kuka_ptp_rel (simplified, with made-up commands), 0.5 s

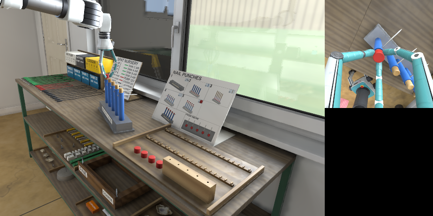R joints 68 63 -69 67 79 -87 156, 576 -619 215, -1 -2 -100, -89 -46 1, 20, tips 0 -17 198, 14 8 199, -14 8 198. Torso joints 489. Base. Camera -775 -554 509, 90 -27 -34, -27 -96 4

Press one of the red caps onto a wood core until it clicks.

PTP_REL {A1 -0.90, A2 -0.61, A3 -0.03, A4 -1.10, A5 -0.15, A6 1.07, A7 -0.48}
GRIP(5.5)
SET_thumb({thumb_x 0.0, thumb_y -2.9, thumb_z 0.5})
SET_index({index_x 4.6, index_y 3.7, index_z 3.0})
SET_middle({middle_x -4.6, middle_y 2.1, middle_z 2.0})
